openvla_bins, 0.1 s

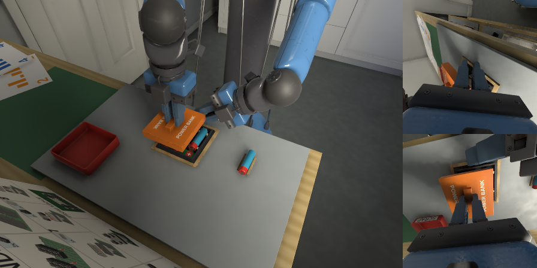R -61 -38 588, 1 66 75, 89 34 -30, 15. L -2 -48 663, -74 20 64, 51 79 34, 14. Base. Camera 501, 0 -66 -75

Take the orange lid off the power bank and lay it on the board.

113 121 133 129 128 129 0 128 128 128 128 128 128 39 128 128 128
